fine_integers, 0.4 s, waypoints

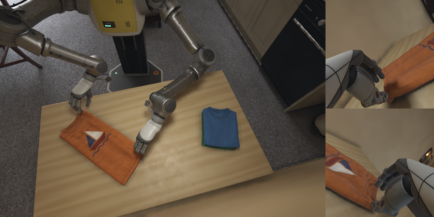R 573 -162 69, 36 -22 -91, 76 -49 42, 33, tips 15 26 134, 25 75 135, 7 75 135, -11 76 132. L 783 148 66, 36 -22 -91, -76 49 -42, 31, tips 15 -27 134, 25 -74 136, 6 -74 135, -11 -75 131. Base. Camera 991 242 871, -45 1 -89, 1 100 0
57313,-16224,6947,24095,13152,2982,3266,1453,2624,13448,2479,7499,13543,678,7521,13515,-1107,7570,13153,78263,14816,6601,-13760,25264,-5550,3061,1474,-2748,13442,2465,-7435,13567,635,-7423,13526,-1126,-7477,13125,0,0,0

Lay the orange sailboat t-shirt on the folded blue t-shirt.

56328,-15209,10947,24992,13646,2289,3861,1431,2385,13448,2480,7762,13544,680,7759,13517,-1109,7834,13156,77271,15330,10601,-14040,26004,-4182,3670,1449,-2498,13442,2466,-7675,13568,637,-7686,13527,-1128,-7742,13128,64,-7,3
